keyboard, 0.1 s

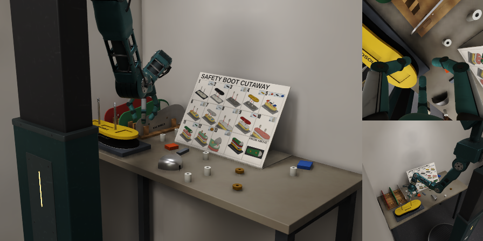R -144 492 1795, -3 100 4, 90 5 -43, 51, tips 0 -38 152, 28 16 151, -28 16 152. Base. Camera 662, 0 27 96, 100 0 0

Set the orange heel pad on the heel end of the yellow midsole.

> d11 f3 s2 z5 thumb 0 3 0
